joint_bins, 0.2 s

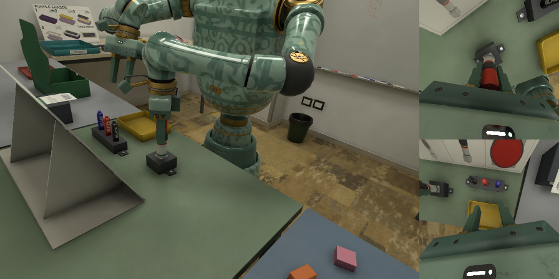R joints 78 32 -71 116 -159 116 17, 492 -96 180, 32 10 -94, 33 -94 2, 39. L joints 75 29 -73 92 -150 116 157, 516 135 97, 0 -1 -100, -69 -73 0, 29. Torso joints 285. Base. Camera 883 601 420, -67 -56 -48, -67 73 9

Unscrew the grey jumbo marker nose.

128 128 128 128 128 128 128 90 128 128 129 128 129 128 128 92 128 128 128 128
